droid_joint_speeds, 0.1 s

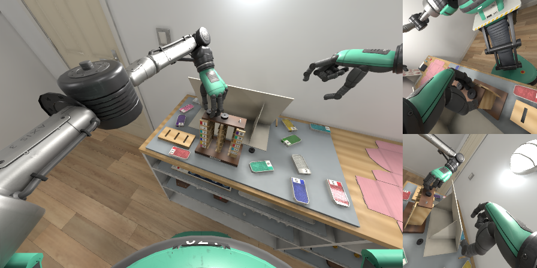R joints 96 93 -81 109 121 -50 -31, 469 -339 340, 28 22 -94, 72 60 35, 41, tips 15 9 117, 15 86 118, 6 44 75, -10 40 66, -22 39 59. L joints 93 -5 -85 29 120 -106 -108, 506 -31 230, 0 1 -100, 84 54 1, 32, tips 15 -23 124, 24 -70 125, 7 -71 126, -10 -41 60, -22 -40 55. Torso joints 335. Base. Head 0 45. Camera 100 0 541, 68 0 -74, 0 -100 0

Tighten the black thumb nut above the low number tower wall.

[0.00, -0.01, 0.01, 0.02, -0.03, 0.00, 0.04, 0.57, 0.000, 0.000, 0.000, 0.000, 0.000, 0.000, 0.000, 0.000, 0.000, 0.000, 0.000, 0.000, 0.000, 0.000, 0.000, -0.12, 0.78, 0.19, 1.24, 0.08, 0.73, 1.24, 0.66, 0.000, 0.000, 0.000, 0.000, 0.000, 0.000, 0.000, 0.000, 0.000, 0.001, 0.008, 0.018, -0.010, -0.009, 0.000, 0.000, 0.000, 0.000, 0.00, 0.00, 0.00]
